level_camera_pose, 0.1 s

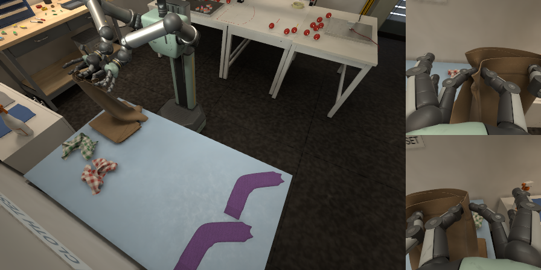R -684 638 897, -49 15 -86, -87 0 49, 2, tips 0 -22 143, 23 78 145, 0 -2 143, -23 78 145. L -563 651 832, -48 15 -86, -87 1 49, 1, tips 0 20 144, 23 -77 145, 0 2 145, -23 -77 146. Base. Camera 1824, 0 80 60, 100 0 0
R329660474451515414413500549002t500500500i500500500m500500500r500500500 L359663458452515414413501549001t500500500i500500500m500500500r500500500 B500500500

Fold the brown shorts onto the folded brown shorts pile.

R327662471451515414413499549000t500514495m500482489 L357665455452516414413501549000t500485495m500521487r500499499
